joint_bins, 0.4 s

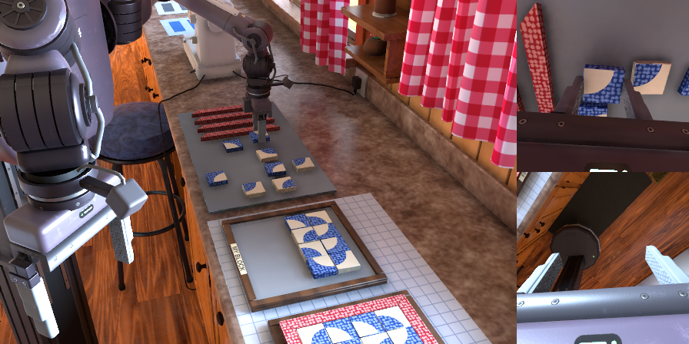R joints -22 140 24 101 -71 43 130, 468 -334 361, 0 0 -100, 0 -100 0, 110. L joints 81 112 -111 100 -60 -1 -63, 217 581 52, 0 0 -100, 65 -76 0, 49. Torso joints 908. Base. Camera 826 -625 762, -39 76 -53, 90 44 -2

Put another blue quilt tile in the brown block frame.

128 129 128 127 128 129 128 255 135 111 139 160 108 113 178 99 127 128 128 128
